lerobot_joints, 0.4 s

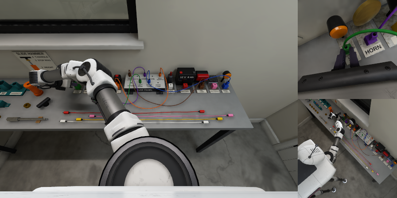R joints -26 93 -116 57 -110 74 -77, 775 488 858, 57 -12 -81, -21 -98 0, 13. Torso joints 669. Base. Head 0 55. Camera 241 0 1450, 57 0 -82, 0 -100 0
{"j1.pos": -26.0, "j2.pos": 92.9, "j3.pos": -116.5, "j4.pos": 57.0, "j5.pos": -109.7, "j6.pos": 74.3, "j7.pos": -76.6, "grip.pos": 11, "t1.pos": 669.4, "forward.pos": 0.0, "left.pos": 0.0, "turn_left.pos": 0.0, "pan.pos": 0.0, "tilt.pos": 55.0}

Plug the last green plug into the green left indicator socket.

{"j1.pos": -26.9, "j2.pos": 90.8, "j3.pos": -117.0, "j4.pos": 54.4, "j5.pos": -110.0, "j6.pos": 72.8, "j7.pos": -77.2, "grip.pos": 0, "t1.pos": 668.9, "forward.pos": 0.0, "left.pos": -0.2, "turn_left.pos": 0.0, "pan.pos": -0.1, "tilt.pos": 54.9}
